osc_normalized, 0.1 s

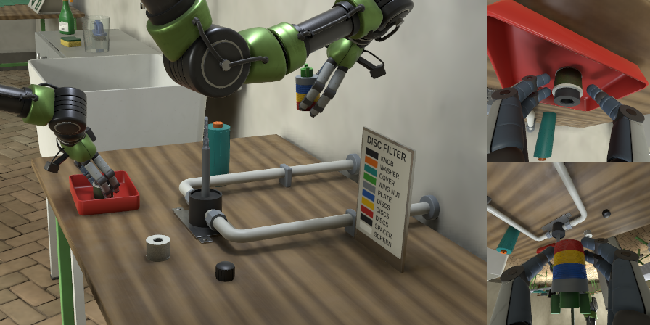R 585 -146 277, -37 32 -87, -64 -77 0, 37, tips 0 -28 145, 12 26 146, -12 26 146. L 360 264 33, 47 2 -88, -4 100 0, 55, tips 0 36 145, 12 -36 146, -12 -35 146. Base. Camera -310 -1112 594, 58 75 -32, 80 -60 3

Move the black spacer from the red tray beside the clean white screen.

[0.000, 0.000, 0.000, 0.000, 0.000, 0.000, 0.66, 0.000, 0.000, 0.000, 0.000, 0.000, 0.000, 0.000, 0.000, 0.000, -0.001, 0.002, 0.004, -0.003, 0.030, 0.000, 0.12, 0.000, 0.000, 0.000, 0.000, 0.000, 0.000, 0.000, 0.000, 0.000, 0.000, 0.000, 0.000]
